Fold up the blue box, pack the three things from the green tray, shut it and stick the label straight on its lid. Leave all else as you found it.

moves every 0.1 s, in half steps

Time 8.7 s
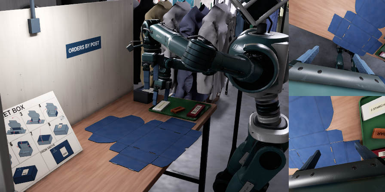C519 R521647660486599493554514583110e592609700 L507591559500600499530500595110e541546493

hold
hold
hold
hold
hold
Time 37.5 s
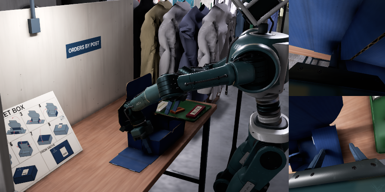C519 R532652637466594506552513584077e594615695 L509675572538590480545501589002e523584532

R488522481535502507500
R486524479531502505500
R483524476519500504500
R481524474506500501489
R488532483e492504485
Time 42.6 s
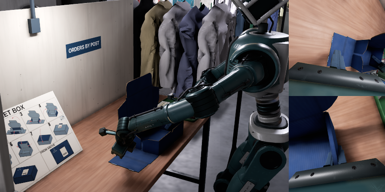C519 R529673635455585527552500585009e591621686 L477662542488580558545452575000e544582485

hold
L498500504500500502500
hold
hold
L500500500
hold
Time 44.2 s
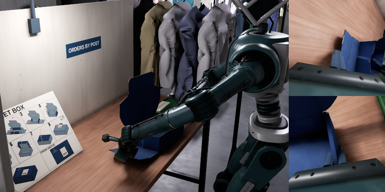C519 R529673636453585522552507585009e594621688 L480666548484578561545451575000e545583485

R496502496508500499500 L538430561498502498540
R496502496510500497500 L543442572496502500540
R496502496508500499500 L546454578490500505540
L548470580483500510540
L548486576477502512540
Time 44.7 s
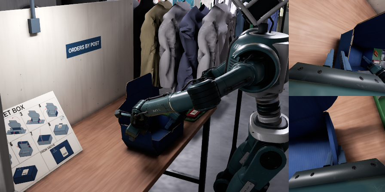C519 R529673636456585527553500585009e591621686 L490651566482582555547458578025e544574484

L538498562473502515540
L527506546473500515540e464478540
L517512530475498515534
L510516521477498514500
L510520521477500514500
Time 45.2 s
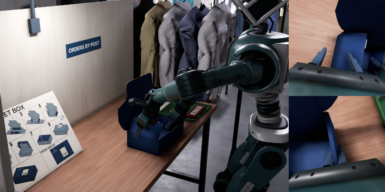C519 R529673636456585527553501585009e591622686 L496653576470589535551483585069e535570494

L512522523479500512500
L515522525481500512500
L515522525487500507500
L515524525492500503500
L510530519498500500490
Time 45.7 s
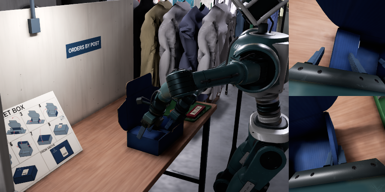C519 R529673636456586527553500585009e591622686 L500658583462590523552500586077e529573505

L505540510
L500544502500500500475
L498546498498500502500e495520515
L492542499499500508488
L484538500498500520500
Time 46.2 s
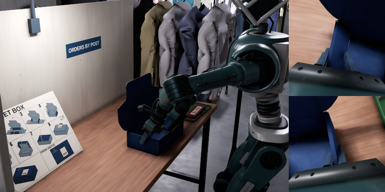C519 R529673636456586527552500585009e591621685 L500668584460589523552502585046e528579509

L482528498498500522460
L485514493495500515460
L491506495495500507490
L493506495492500505469
L493506493
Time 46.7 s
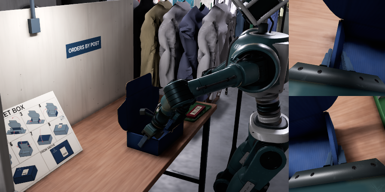C519 R529673636456586527553500585009e591621685 L497671583451584521552509585030e528583509

L491506491
L493508491496498502500
L493508493500498500500
L495508494504496496500
L498508496507498493500
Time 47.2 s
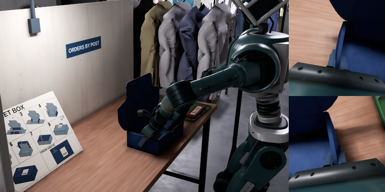C519 R529673636456586527553500585009e591621686 L496671582454584527553502585009e530582505

L496514496507498493497
L496524496504498496500
L498536498502498498500
L498548498500498498500e497520514
L498554496500500498508
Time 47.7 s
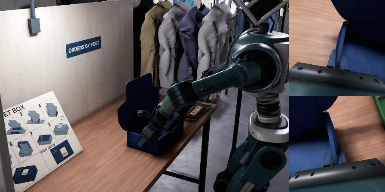C519 R529673636456586527553500585009e591621685 L496671582453584528552501585010e530583505

hold
hold
hold
hold
hold
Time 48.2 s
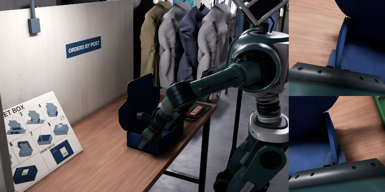C519 R529673636456586527553500585009e591621685 L497674581455585527552501585010e530583506

R496502500500500500500
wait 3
R496502500502500500531 L496516498502498500490
R500496498502498500500 L496504498
R513462491495498492500 L496500498
R528426483490500483500
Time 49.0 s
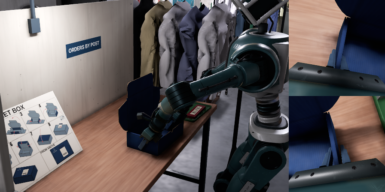C519 R530670635458587526552500585028e591621686 L496674581455585527552500585009e530584506

R535404484488498477500e481474510
R537412490488494477537e483472514 L497500506
R536442515490484481500 L493500533500498502500
R534474539493474487500 L488500561500494502500
R534496555497466490500 L488500580502494500500e477514571
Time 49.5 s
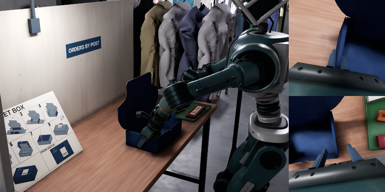C519 R540652636471595514543500590067e591615693 L495674587454585526550501587009e528585512

R536504559497462490500 L487500576502494500500e481510568
R536504559499462490500 L493500547
R534504561499462490500 L498500518500498500531
R534506559501462492500
R534506559501462492500 L504492498
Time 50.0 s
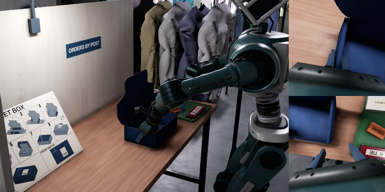C519 R548653652475597504510499600074e607606710 L493673598453585524547501588019e525586522

R536508559501462490500 L519462490497502490500
R536506559501462490500 L532426481490502481500
R536506561501462490500 L538406476488502477500e496422476
R536506561499462490500 L533410471490502477496e501424472
R534506561499462492500 L504424457498500480500e513442448
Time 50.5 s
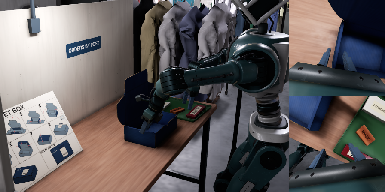C519 R558655667482598497475498597074e623596720 L500656593467592519548499588036e525572516

R534506559501462492500 L472436442507500485500
R536506557503462492500 L451446435513502489500
R536508557503462492500 L443452437515504490500
R536508559503462492500 L449458453513508493500
R536508559503462492500 L459464468510516497500
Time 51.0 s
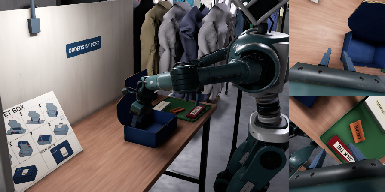C519 R567656683490599495444499583074e635587724 L490642578477593529550486586036e533566499

R536508559503462492500 L471472489506526501500
R536508559503462494500 L478478504502534504500
R536508559505462493500 L485482514501538506500
R538508559505462493500 L485482516501538506500e495496509
R536508559505460493500 L485480514501538506500e491496515
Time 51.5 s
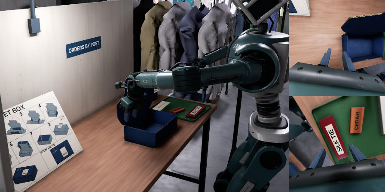C519 R576658698498600497420500560074e644580724 L484636579484591537572485567036e533566498

R534506555506464495500 L485480514501538506500e490498517
R521504534504478498500 L487482513501538506500e491502515
R507500513 L487482515501540508500
R500502500500498500500 L487482515501540508500
L485482516501538506500
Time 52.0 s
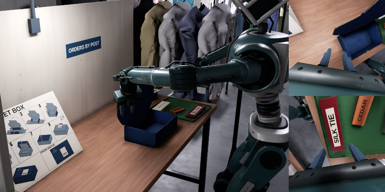C519 R581659706500600500411500545074e648577724 L481631582493591542592489538036e530566502

R500500500 L485482514501538506500
L485480514501538506500
L485480514503538506500
L487482515501538506500
L487482515501538506500e487498533
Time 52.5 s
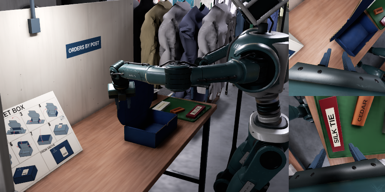C519 R581659706500600500411500545074e648577724 L477626586504590543600493505036e527568510

L485480516501538506500e489492535
L485480514501538508500
L487482513501538506500
L487480513501538506500
L487484513501534506500
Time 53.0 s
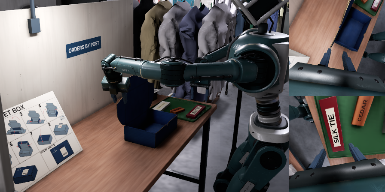C519 R581659706500600500411500545074e649577724 L473621590514590540596498471036e524567520

L491490509500522504500
hold
hold
hold
hold
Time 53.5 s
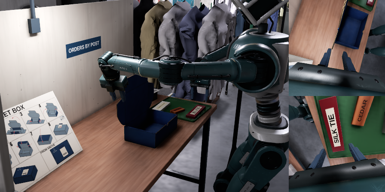C519 R581659706500600500411500545074e649577724 L472620591516591539592500462036e523567524

R498538500500502500494
R496574500500506500500
R498582500
R498564502
R500536500
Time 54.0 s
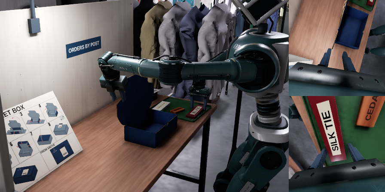C519 R580675706500600500412500547068e644583724 L472620591516591539592500462036e523567524

R500512500500500500483
R502500500
R504500498
R504500498
hold
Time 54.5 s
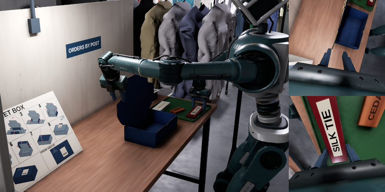C519 R581675706500600500412500547054e644584724 L472620591516591539592500462036e523567524

R502500500500500500495
hold
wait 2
R489462487
R475424472
R457418450e470494503
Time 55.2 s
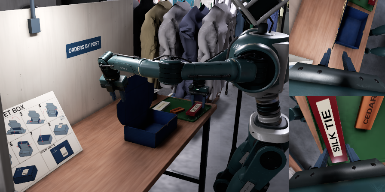C519 R578668703500600500412500547053e644583724 L472620591516591539592500462036e523567524

R443438431e446516501
R434450422502500500500
R434452420
R432456420
R428464419
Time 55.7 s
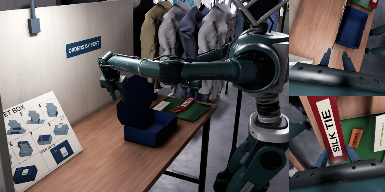C519 R563654683500600501412500547053e626589722 L472620591516591539592500462036e523567524

R426476419
R423484417
R423492415500500502500
R423498415
R423502415e405514439
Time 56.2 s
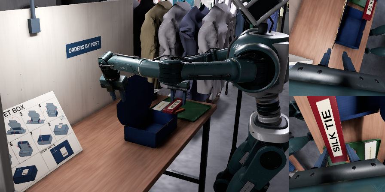C519 R543650661500600500412500547053e599598711 L472620591516591539592500462036e523567524

R423502415
R423502413
R423502415
R423502415
R428500421
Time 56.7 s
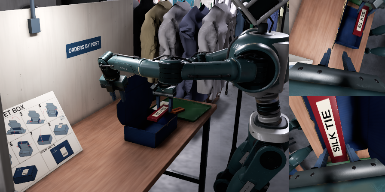C519 R523651639501600500412501548053e577599691 L472620591516591539592500462036e523567524

R455500448
R482500482
hold
hold
R500500500
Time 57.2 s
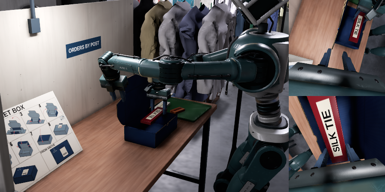C519 R517651633500600500412500548053e573599684 L472620591516591539592500462036e523567524

hold
hold
hold
hold
R494544503
R486586505
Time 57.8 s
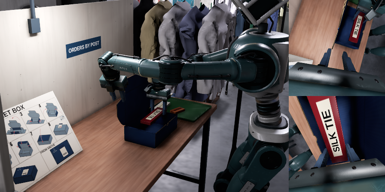C519 R517653633500600500412500548053e573600683 L472620591516591539592500462036e523567524

R486604505
R488590505
R494570503
R496550502
R498524500
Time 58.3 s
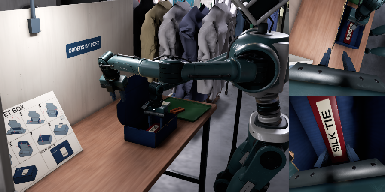C519 R514675634500600500412500548053e574608677 L472620591516591539592500462036e523567524

hold
R500502500
hold
R500502500500502500519
hold
hold
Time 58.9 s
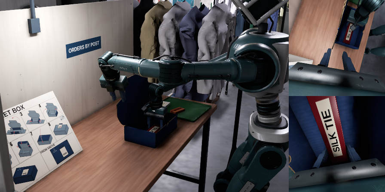C519 R514676634501600500412500548062e574608677 L472620591516591539592500462036e523567524

hold
hold
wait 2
R500498500
R502490500e497490506
R506454497
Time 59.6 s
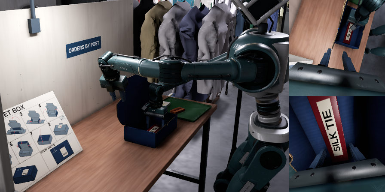C519 R515674634500600500412500548072e574608678 L472620591516591539592500462036e523567524

R510414497
R516396500
R519404510500500500503
R534436539496498500500
R547466568494498503500
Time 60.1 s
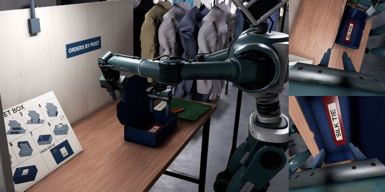C519 R521652638499600498412500547075e576600687 L472620591516591539592500462036e523567524

R557488589492498503500
R557494593492496503500e579488587
R556496595492496503500
R548494596492498503500 L500500500
R528496600492498501500
